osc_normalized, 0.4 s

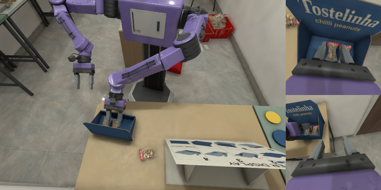R 543 -217 129, 76 21 -62, 27 -96 0, 60. L 654 -10 57, 71 9 -70, 13 -99 0, 45. Base. Camera 867 231 715, -52 -20 -83, -32 95 -3

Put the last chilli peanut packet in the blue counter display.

[0.000, 0.000, 0.000, 0.000, 0.000, 0.000, -0.29, -0.170, 0.421, 0.278, 0.078, 0.249, -0.472, -0.30, 0.000, 0.000, 0.000]
